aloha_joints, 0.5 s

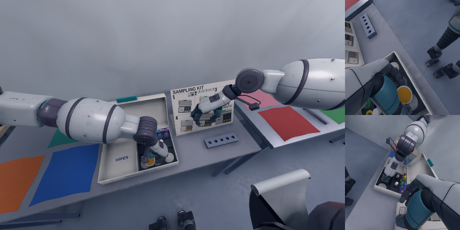R joints 117 83 -117 133 103 -48 -34, 425 -255 213, -1 0 -100, 25 97 0, 34, tips 21 31 153, 30 85 155, 5 85 155. L joints 99 30 -118 130 66 -65 15, 362 41 55, 0 53 -85, -1 85 53, 58, tips 21 -19 154, 30 -97 155, 6 -97 155. Torso joints 547. Base. Head -14 50. Camera 131 -19 672, 62 -15 -77, -24 -97 0
[1.723, 0.531, -2.059, 2.267, 1.158, -1.133, 0.263, 0.49, 0.021, -0.019, 0.154, 0.030, -0.097, 0.155, 0.006, -0.097, 0.155, 2.042, 1.448, -2.047, 2.324, 1.800, -0.831, -0.597, 0.29, 0.021, 0.031, 0.153, 0.030, 0.085, 0.155, 0.005, 0.085, 0.155, 0.547, 0.000, 0.000, 0.000, -0.244, 0.873]

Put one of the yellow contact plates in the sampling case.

[1.725, 0.551, -2.064, 2.277, 1.153, -1.130, 0.253, 0.49, 0.021, -0.019, 0.154, 0.030, -0.097, 0.155, 0.006, -0.097, 0.155, 2.042, 1.448, -2.047, 2.324, 1.799, -0.832, -0.596, 0.29, 0.021, 0.031, 0.153, 0.030, 0.085, 0.155, 0.005, 0.085, 0.155, 0.547, 0.000, 0.000, 0.000, -0.245, 0.873]
